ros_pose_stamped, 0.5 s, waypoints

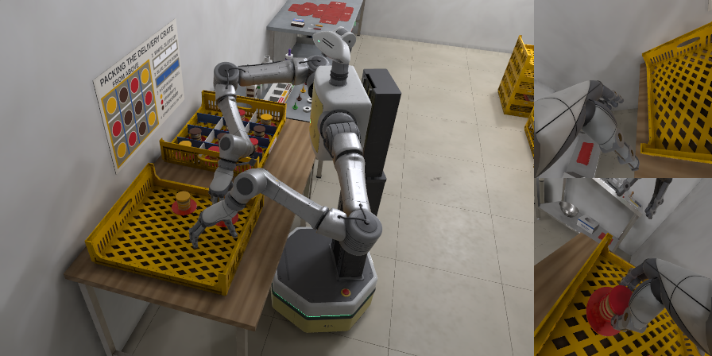R 486 274 918, 0 1 -100, 46 89 1, 50, tips 13 16 134, 26 83 135, 7 82 136, -12 47 60. L 506 523 1030, 0 0 -100, -99 -17 0, 104, tips 9 10 133, 25 -112 135, 6 -113 135, -11 -113 131. Base. Camera 423 1474 2032, -6 -77 -63, -100 6 2
right_pose: {position: {x: 0.4864, y: 0.2741, z: 0.9177}, orientation: {x: -0.236, y: -0.972, z: -0.007, w: 0.000}}
right_gripper: {position: 0.0505}
right_thumb: {thumb_x: 0.0129, thumb_y: 0.0160, thumb_z: 0.1340}
right_index: {index_x: 0.0257, index_y: 0.0830, index_z: 0.1353}
right_middle: {middle_x: 0.0072, middle_y: 0.0823, middle_z: 0.1356}
right_ring: {ring_x: -0.0115, ring_y: 0.0468, ring_z: 0.0603}
left_pose: {position: {x: 0.5057, y: 0.5228, z: 1.0299}, orientation: {x: 0.765, y: -0.644, z: 0.000, w: 0.001}}
left_gripper: {position: 0.1037}
left_thumb: {thumb_x: 0.0088, thumb_y: 0.0099, thumb_z: 0.1331}
left_index: {index_x: 0.0249, index_y: -0.1125, index_z: 0.1348}
left_middle: {middle_x: 0.0065, middle_y: -0.1126, middle_z: 0.1353}
left_ring: {ring_x: -0.0114, ring_y: -0.1133, ring_z: 0.1313}
base: {forward: 0.0000, left: 0.0000, turn_left: 0.000}

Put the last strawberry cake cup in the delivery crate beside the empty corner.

right_pose: {position: {x: 0.5121, y: 0.1058, z: 0.9513}, orientation: {x: -0.331, y: -0.944, z: -0.002, w: 0.001}}
right_gripper: {position: 0.0356}
right_thumb: {thumb_x: 0.0140, thumb_y: 0.0285, thumb_z: 0.1320}
right_index: {index_x: 0.0253, index_y: 0.0767, index_z: 0.1347}
right_middle: {middle_x: 0.0070, middle_y: 0.0760, middle_z: 0.1344}
left_pose: {position: {x: 0.5058, y: 0.5224, z: 1.0302}, orientation: {x: 0.765, y: -0.644, z: 0.000, w: 0.001}}
